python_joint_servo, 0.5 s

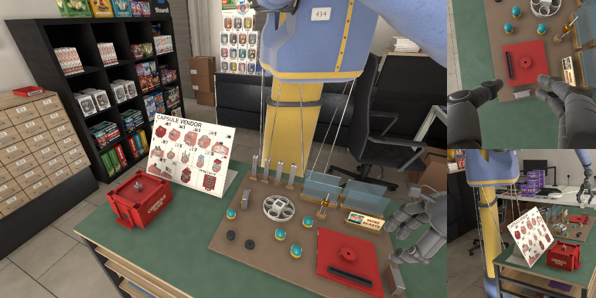R joints 94 0 -126 75 -74 16 18, 777 19 176, -13 -27 -95, -83 56 -4, 65, tips 0 -48 177, 15 40 178, -15 40 178. Torso joints 925. Base. Camera 1083 -393 650, -84 -4 -55, -3 100 -2
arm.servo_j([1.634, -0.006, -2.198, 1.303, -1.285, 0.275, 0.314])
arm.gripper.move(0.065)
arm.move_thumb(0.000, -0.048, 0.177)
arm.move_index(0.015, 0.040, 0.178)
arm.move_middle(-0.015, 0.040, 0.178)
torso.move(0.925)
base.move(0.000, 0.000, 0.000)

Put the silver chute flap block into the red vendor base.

arm.servo_j([1.506, -0.192, -2.292, 0.968, -1.290, 0.323, 0.148])
arm.gripper.move(0.058)
arm.move_thumb(0.000, -0.041, 0.176)
